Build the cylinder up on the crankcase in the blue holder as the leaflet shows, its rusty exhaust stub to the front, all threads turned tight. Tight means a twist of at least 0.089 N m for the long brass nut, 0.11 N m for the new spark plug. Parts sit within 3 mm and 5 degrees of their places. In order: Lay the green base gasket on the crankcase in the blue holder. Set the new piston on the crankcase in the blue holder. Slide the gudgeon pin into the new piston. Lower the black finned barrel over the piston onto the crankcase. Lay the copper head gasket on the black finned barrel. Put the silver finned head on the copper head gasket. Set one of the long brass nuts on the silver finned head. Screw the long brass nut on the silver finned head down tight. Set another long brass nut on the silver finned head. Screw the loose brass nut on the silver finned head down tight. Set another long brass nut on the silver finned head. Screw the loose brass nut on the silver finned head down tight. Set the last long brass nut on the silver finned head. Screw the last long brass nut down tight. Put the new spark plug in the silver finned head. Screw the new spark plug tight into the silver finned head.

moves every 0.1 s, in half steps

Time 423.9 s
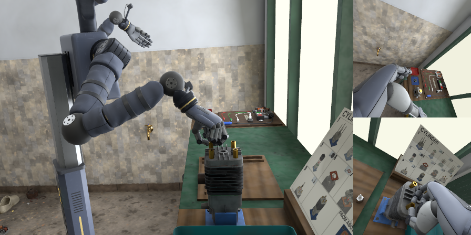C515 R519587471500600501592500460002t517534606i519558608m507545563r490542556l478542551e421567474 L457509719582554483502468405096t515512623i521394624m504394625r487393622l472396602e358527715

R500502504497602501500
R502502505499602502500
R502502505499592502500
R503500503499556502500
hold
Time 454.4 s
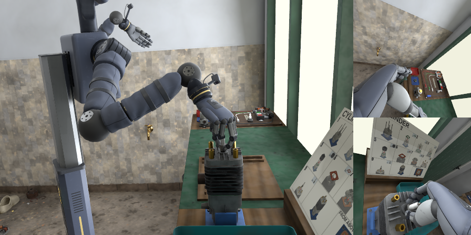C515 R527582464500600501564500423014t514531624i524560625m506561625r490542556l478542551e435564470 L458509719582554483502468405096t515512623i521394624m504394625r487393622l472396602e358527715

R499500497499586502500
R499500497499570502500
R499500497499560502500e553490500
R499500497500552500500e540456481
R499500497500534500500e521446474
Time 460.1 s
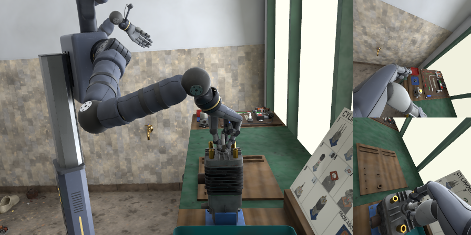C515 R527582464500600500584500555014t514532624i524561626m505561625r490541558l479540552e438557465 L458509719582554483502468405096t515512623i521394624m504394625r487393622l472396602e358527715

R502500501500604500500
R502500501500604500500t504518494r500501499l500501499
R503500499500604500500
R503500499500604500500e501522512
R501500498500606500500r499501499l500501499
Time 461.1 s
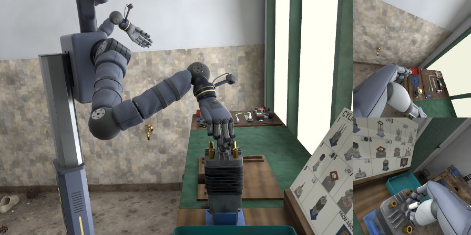C515 R527582464501600500533499406014t513532624i524561626m505560625r490542556l478542551e443563469 L458509719582554483502468405096t515512623i521394624m504394625r487393622l472396602e358527715

R501498498501556503500e551474490
R501498498501546503500e537442473
R501500498501524503500
hold
hold
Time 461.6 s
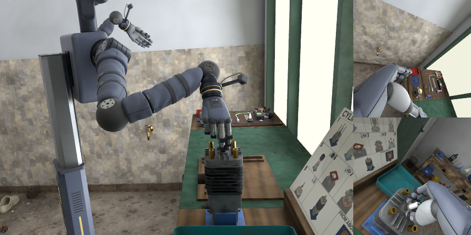C515 R527582464501600500508500400014t513532624i524561626m505561625r490542556l478542551e450556466 L458509719582554483502468405096t515512623i521394624m504394625r487393622l472396602e358527715

Rt506515495i498491497m501494497r500501500
R501500498499500502500t503508498i499495499m500497499
R501498498499498502500t500501500i500499500m500499500r500499500
Rt500499500i500502500m499501500r500499500
R501498498500496500500t500498500i500503500m500503500
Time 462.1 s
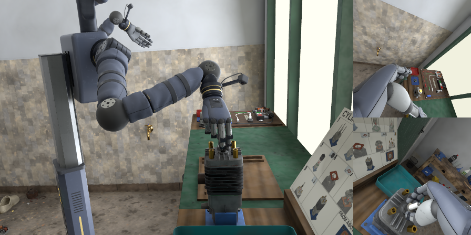C515 R527582464500600500509500400018t513529625i524562626m505562625r490542556l478542550e451556466 L458509719582554483502468405096t515512623i521394624m504394625r487393622l472396602e358527715

R500498500500476500500t500497500i500504500m500504500e478496495
R500500500502438501500t501495500i500507500m500507500r500500502l500499501
R498502499502410501500i500505500m500505500r500500504l501498505e418502498
R496500498500398500500t502498500m501503500r500499503l500499504
R497500501500396500500r500499506l501498504
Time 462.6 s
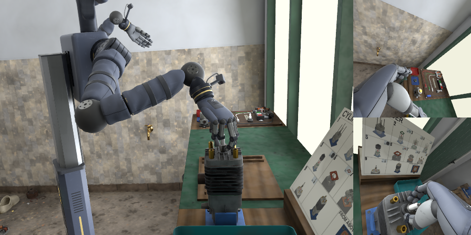C515 R527582464499600500571501429029t514524625i524569626m506568625r490541560l478540555e436556465 L457509719582554483502468405096t515512623i521394624m504394625r487393622l472396602e358527715

R499500502501396498500l501499504
R502500501501396498500i499500500r500499504l501500504
R501500498501398498500r500500502
R501500498501400498500r500500502l500500502
R501500498501402498500e529506498
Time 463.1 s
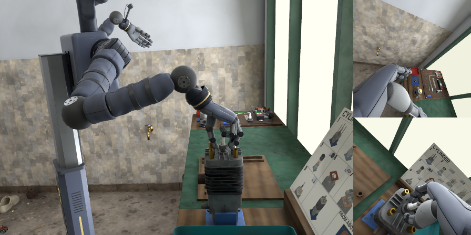C515 R527582464499600500599501516029t515524625i523569626m506568625r490540565l479539559e427553465 L458509719582554483502468405096t515512623i521394624m504394625r487393622l472396602e358527715

R500500500500402500500e558530507
R501500503500398500500
R501500503500396500500
R500500500500396500500
R498500499500396500500
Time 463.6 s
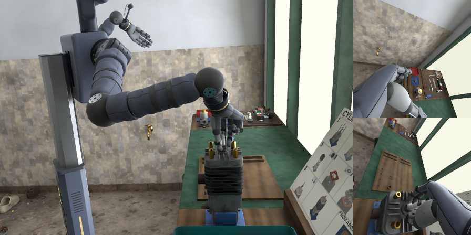C515 R527582464500600500543500590029t515524625i523569626m506568625r490540566l479539560e445551463 L458509719582554483502468405096t515512623i521394624m504394625r487393622l472396602e358527715

R498500499500396500500e585440488
R500500500500410500500
R500500500500450500500
R500498500500484500500
hold
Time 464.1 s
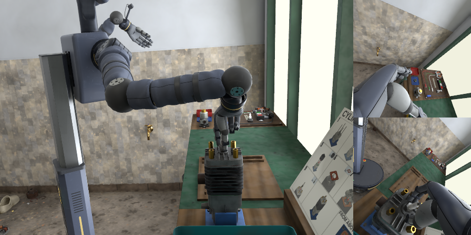C515 R527582464500600500492500600029t515524625i523569626m506568625r490540566l479539560e459542462 L458509719582555483502468405096t515512623i521394624m504394625r487393622l472396602e358527715

hold
hold
Rt500503500i500497500m500498500
Rt500506500i500494500m500495500
Rt500506500i500494500m500495500
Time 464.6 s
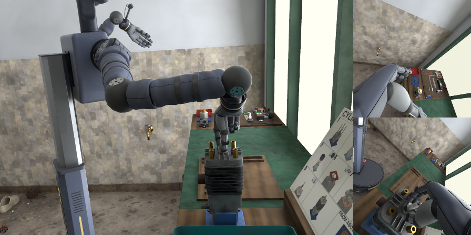C515 R527582464500600500493500600022t515528625i523565626m506565626r490540566l479539560e459542462 L458509719582554483502468405096t515512623i521394624m504394625r487393622l472396602e358527715

Rt500506500i500493500m500494500
Rt500501500i500493500m500494500
Ri500498499m500497499
Rt501508498i500496498l500500499
Rt502516495i499494497m500496497r500500497l501500497
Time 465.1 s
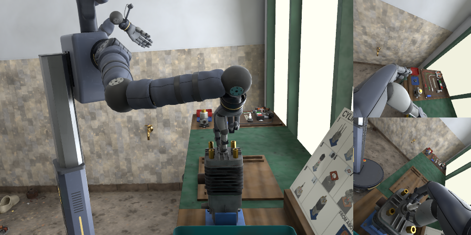C515 R527582464500600500493500600016t515530625i524561626m506562625r490540566l478539559e459542462 L458509719582554483502468405096t515512623i521394624m504394625r487393622l472396602e358527715

R501500498500502500500t502521493i498491497m500493497
R500500500500532500500t502519494r500500497l501501497
R499500502500572500500i498490497r500500497l501501497e439534499
R499500502500596500500
R500500500498604499500r500500497l500500498e416560515
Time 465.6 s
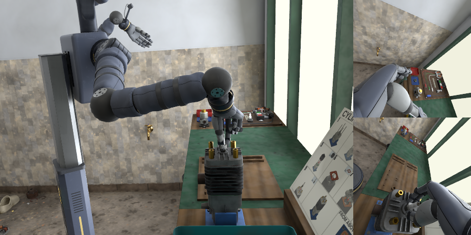C515 R527582464499600500546501589014t513532624i524561625m507561625r490540561l479540555e449548462 L458509719582554483502468405096t515512623i521394624m504394625r487393622l472396602e358527715

R500500500498606499500e423566524
R502500501501604498500t504517495m499493497r500501497l500500498
R502500501501604498500
R500500500500604500500
R501500498500604500500t505518494r500501498l500501499
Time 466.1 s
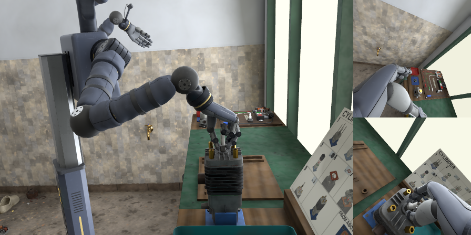C515 R527582464499600500599501511014t514532624i524561626m506561625r490541558l479540552e431560468 L457509719582554483502468405096t515512623i521394624m504394625r487393622l472396602e358527715

R503502499500604500500
R502502501500606500500
R503500499500606500500r499501499l500501499
R503500499500604500500
R503500499500602500500e567496493
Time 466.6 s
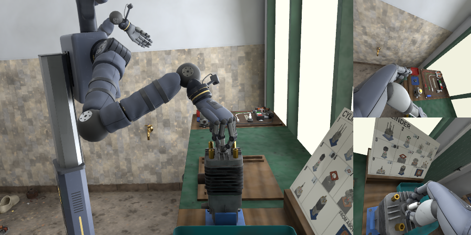C515 R527582464501600500565500424014t514532624i524561626m506560625r490542556l478542551e435564470 L457509719582554483502468405096t515512623i521394624m504394625r487393622l472396602e358527715

R501500498499590502500
R501500498499570502500
R501500498499558502500e554490498
R501500498501554503500e545452479
R501500498501538503500e528440471 Le504504502
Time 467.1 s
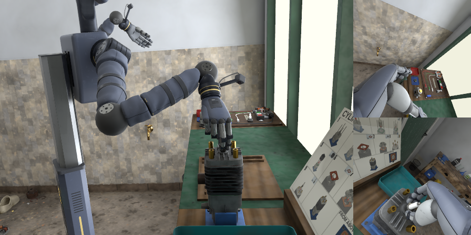C515 R527582464501600500511500401014t514532624i524561626m506560625r490542556l478542551e449560467 L458509719582554483502468405096t515512623i521394624m504394625r487393622l472396602e358527715

hold
R501500498501504503500
hold
Rt505515495i499491497m500495498r500501500
Rt502506498i499496499m500498499
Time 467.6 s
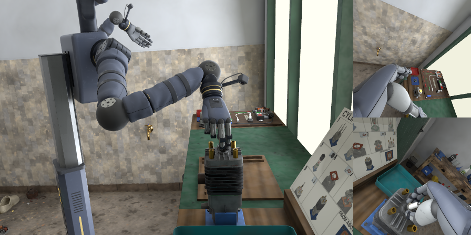C515 R527582464500600500507500400014t514531624i524561626m506560625r490543556l478542551e451556465 L458509719582554483502468405096t515512623i521394624m504394625r487393622l472396602e358527715

R501500498500496500500t500499500i500501500m500501500r500499500
Rt500498500i500502500m500502500r500499500
R500500500500494500500t500498500i500504500m500503500
R500500500502462501500t500497500i500504500m500504500
R500502500502422501500t501495500i500506500m500507500r500500503l500499503e430500494
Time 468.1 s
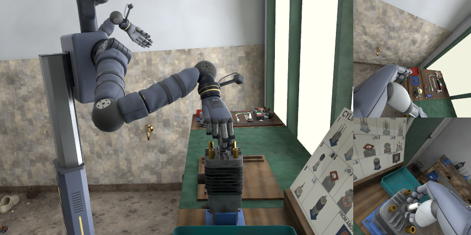C515 R527582464500600501529501404023t513527624i524565626m506564625r490542556l478542551e447556465 L458509719582555483502468405096t515512623i521394624m504394625r487393622l472396602e358527715

R498500499500402500500t501497500m500507500r500499504
R498498499498398499500m500503501r500498507l501498506
R498500499500396500500t501500500e428496504
R500502500500396500500r500500504l500500503
R502500501501398498500r500500502l500500502
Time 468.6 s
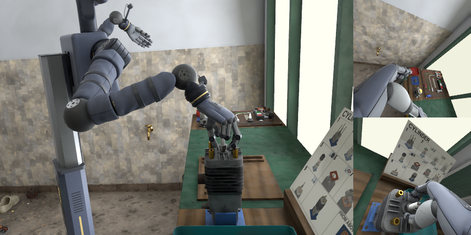C515 R527582464499600499595501469029t515525624i524569626m506569626r490540564l478540558e428555465 L458509719582554483502468405096t515512623i521394624m504394625r487393622l472396602e358527715

R502500501501400498500r500500502
R501500498503402499500
R501500498503402499500r500500501l501500501e544522505
R500500500501400498500e567534508
R501500503501396498500
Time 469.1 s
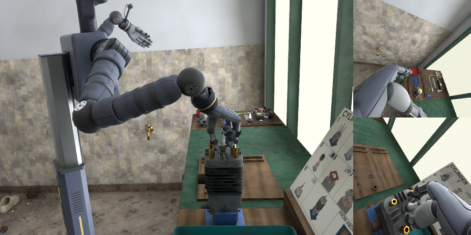C515 R527582464500600500582500558029t515525624i524569626m506569626r490540566l479539559e434556465 L458509719582554483502468405096t515512623i521394624m504394625r487393622l472396602e358527715

R502500501500396500500
R500500500500396500500
R497500501500396500500
R500500500498398499500e579436490
R500498500498424499500
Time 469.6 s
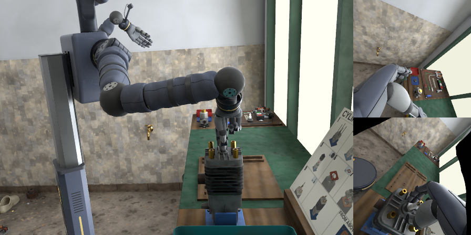C515 R527582464500600500501500600029t515525624i524569626m506568626r490540566l479539559e456544462 L458509719582554483502468405096t515512623i521394624m504394625r487393622l472396602e358527715

R500500500500466500500
R498500499500492500500
hold
hold
hold
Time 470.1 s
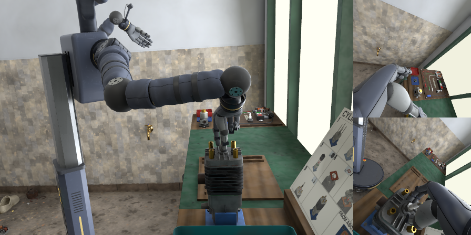C515 R527582464500600500492500600029t515525624i524569626m506568626r490540566l479539559e459541462 L457509719582554483502468405096t515512623i521394624m504394625r487393622l472396602e358527715

Rt500505500i500494500m500494500
hold
Rt500505500i500494500m500494500
Rt500504500i500494500m500494500
Rt500499500i500494500m500494500
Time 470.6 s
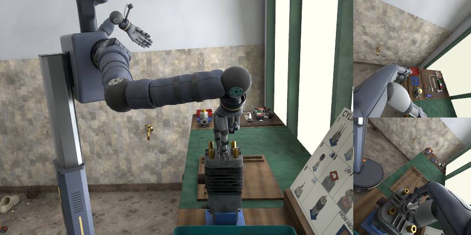C515 R527582464500600500493500600017t515530625i524562626m506561626r490540566l479539559e459541462 L458509719582554483502468405096t515512623i521394624m504394625r487393622l472396602e358527715

Rt500502499i500498499m500498499
Rt501509497i499496498m500496497r500500499l500500499
Rt502516495i498494497m500494496r500500497l500500497
R500500500500510500500t502518494i498492497m500493496
R500500500500548500500t502517495r500500497l501500497
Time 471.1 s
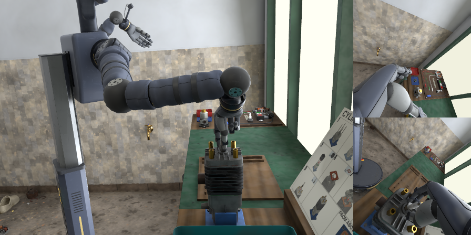C515 R527582464500600500500500600014t515531624i524561625m506559625r490540563l479539557e458542462 L458509719582555483502468405096t515512623i521394624m504394625r487393622l472396602e358527715

R500500500500586500500m500493497r500500497e429542501
R500498500500602500500l501501498
R500500500500604500500t502516495r500500497l500500498e424562518
R500500500500604500500
R500500500500604500500i499491497r500501497l500500498
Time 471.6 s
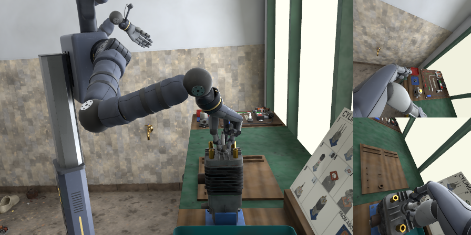C515 R527582464499600500581501558014t515532624i524561625m506560625r490540559l479540554e439556465 L458509719582554483502468405096t515512623i521394624m504394625r487393622l472396602e358527715

R502500501500604500500
R502500501500604500500e456528520
R500500500501604498500r500501499l500501499
R502500501500604500500
R502500501500606500500
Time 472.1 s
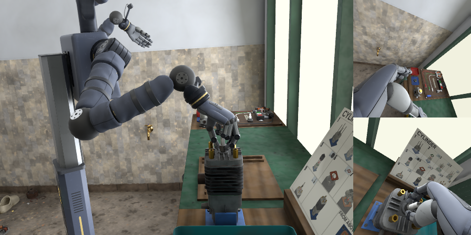C515 R527582464500600500594500465014t514531624i524560625m506560625r490541557l478541552e429562469 L457509719582554483502468405096t515512623i521394624m504394625r487393622l472396602e358527715

R502500501500606500500t503516495r499501499l500501499
R503500499500602500500
R503500499499598502500e570488490
R501500498499582502500
R501500498499566502500
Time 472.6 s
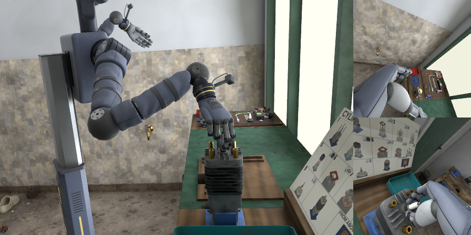C515 R527582464501600500535500406014t514531624i524560625m506560625r490542556l478542551e443563469 L458509719582554483502468405096t515512623i521394624m504394625r487393622l472396602e358527715

R501500498501558503500t505516495r500501499e553484494
R501500498501548503500e540446474
R501500498501528503500e521448474
hold
hold
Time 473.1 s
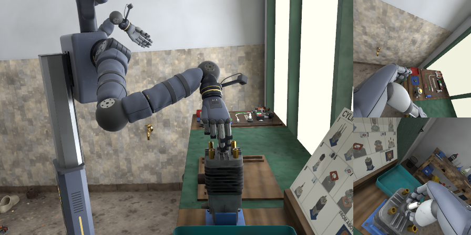C515 R527582464501600500507500400014t514531624i524560625m506560625r490543556l478542551e450556466 L457509719582554483502468405096t515512623i521394624m504394625r487393622l472396602e358527715

hold
R501500498499498502500t503511497i498495498m500495498
R501498498t501503500i500499500m500499500
R501498498501496503500t500499500i500501500m500501500
R501500498501488503500t500498500i500502500m500502500
R503500499502454501500t500497500i500503500m500504500
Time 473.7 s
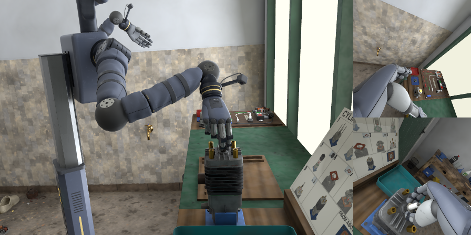C515 R527582464500600500512500401018t514529624i524562625m506561625r490543556l478542551e450556465 L458509719582554483502468405096t515512623i521394624m504394625r487393622l472396602e358527715

R502500501500418500500t500496500i500506500m500507500r500500501l500500501e427502495
R498500499500400500500t501495500i500506500m500508500r500498504l500498504
R497500501500396500500t501498500m500505500r500497505l500499503e417500504
R498500499500396500500m500502500r500499506l501498505
R500502500500398500500r500500503l501500503
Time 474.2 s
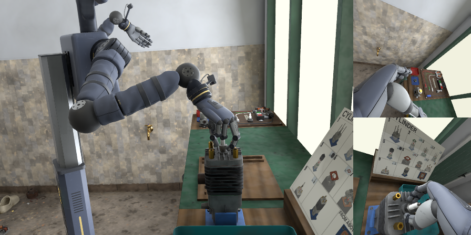C515 R527582464499600500584501446030t515524624i524569625m506570625r490540561l478540555e430556465 L457509719582554483502468405096t515512623i521394624m504394625r487393622l472396602e358527715

R500502500501400498500m500499500r500500502l500500503
R500500500501400498500r500500502l500500502
R501500498503400499500e519492493
R501500498502402501500r500500502e550526505
R502500501500400500500r500500502l501500501e568524505
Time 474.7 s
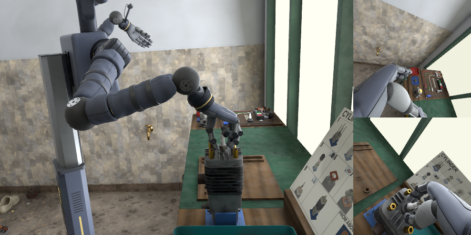C515 R527582464499600500593501535029t515525624i524569625m506569625r490541564l478540558e431555465 L457509719582554483502468405096t515512623i521394624m504394625r487393622l472396602e358527715

R501502503500396500500
R500500500500396500500
R500500500500396500500l500499501
R497500501500396500500m500501500e581444486
R500498500500400500500
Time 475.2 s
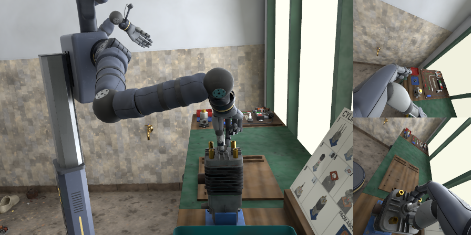C515 R527582464500600500523500597029t515525624i524569625m506569625r490540566l479539560e452547462 L458509719582554483502468405096t515512623i521394624m504394625r487393622l472396602e358527715

R500500500500432500500
R502500501500472500500e522478499
R498500499
hold
hold
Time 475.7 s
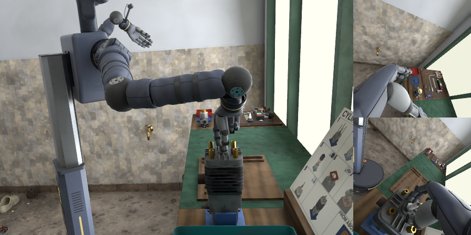C515 R527582464500600500492500600029t515525624i524569625m506569625r490540566l478539560e459541462 L458509719582554483502468405096t515512623i521394624m504394625r487393622l472396602e358527715

hold
Rt500505500i499495500m500495500
hold
Rt500505500i500495500m500495500
Rt500502500i500495500m500495500
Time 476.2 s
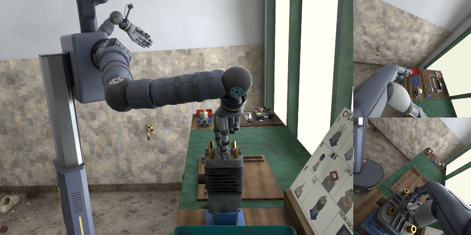C515 R527582464500600500493500600021t515528624i523564625m506564625r490540566l478539560e459541462 L458509719582554483502468405096t515512623i521394624m504394625r487393622l472396602e358527715

Rt500499500i500495500m500495500
Ri500495500m500495500
Rt501503499i500499499m500499499
Rt501510498i499497499m500497498r500500499l501501498
Rt502515496i499495498m500495497r500500497
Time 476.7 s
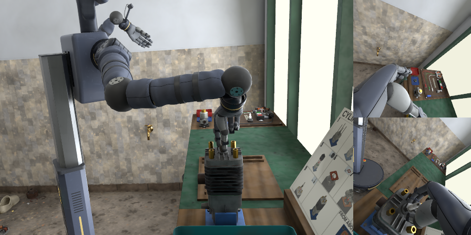C515 R527582464500600500493500600017t515529624i524560625m506560625r490540566l479539559e459541462 L458509719582554483502468405096t515512623i521394624m504394625r487393622l472396602e358527715

Ri499494498l501500497
R500500500500516500500t502511497r500500497l501500497
R499500502500556500500r500500497
R499500502498590499500r500500497l500500498
R498500499498602499500t501513497i499494498r500500497l500500498
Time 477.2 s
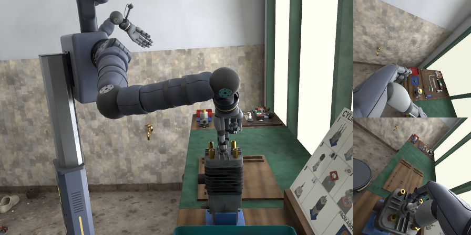C515 R527582464499600499529501596015t515530624i524560625m507560624r490540561l479540555e451547462 L458509719582555483502468405096t515512623i521394624m504394625r487393622l472396602e358527715

R498500499501604498500t502514496i499493498m499494498l500500498e421562519
R500500500501606498500t502516496i498492498r500501497l500501498
R502500501500606500500t503516495i498491497m499492497l500501498
R500500500500606500500m500493497
R500500500500604500500r500501499l500501499
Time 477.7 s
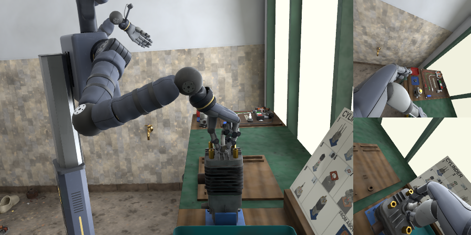C515 R527582464499600500596501528014t514531624i524560625m506559625r490541557l479541552e432559467 L457509719582554483502468405096t515512623i521394624m504394625r487393622l472396602e358527715

R500502500500604500500e479524517
R500502500500604500500
R500500500500606500500r499501499l500501499
R502500501500604500500
R502500501500602500500e560498494
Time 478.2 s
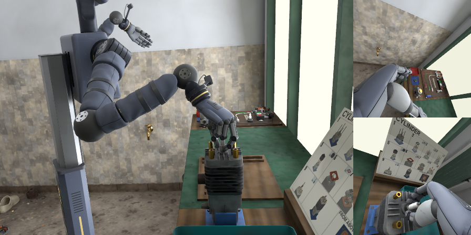C515 R527582464500600500577500437014t514531624i524560625m506559625r490542556l478542551e434565470 L458509719582554483502468405096t515512623i521394624m504394625r487393622l472396602e358527715

R501500498500596500500
R501500498499578502500e564488494
R501500498499564502500
R501500498501558503500e551474490
R501500498501544503500e537444473
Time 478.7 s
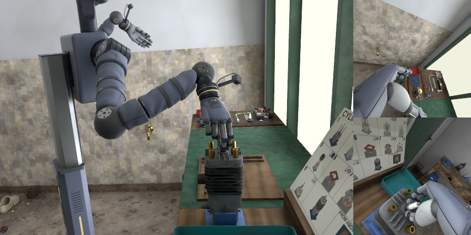C515 R527582464501600500517500402014t514531624i524560625m506559625r490542556l478542551e449562468 L458509719582554483502468405096t515512623i521394624m504394625r487393622l472396602e358527715

R501500498501522503500
hold
R501500498501502503500
hold
hold
